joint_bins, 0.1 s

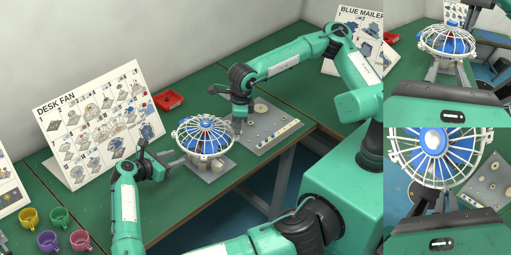R joints 111 23 -98 105 -71 86 37, 508 -23 158, 0 0 -100, 69 -73 0, 10. L joints 64 58 -69 96 148 -58 101, 586 183 103, -3 -96 -27, -100 3 1, 44. Torso joints 494. Base. Camera -218 899 1168, 54 -53 -65, -69 -72 1

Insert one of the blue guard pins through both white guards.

128 129 128 129 128 128 128 0 128 128 128 128 128 129 129 102 128 128 128 128
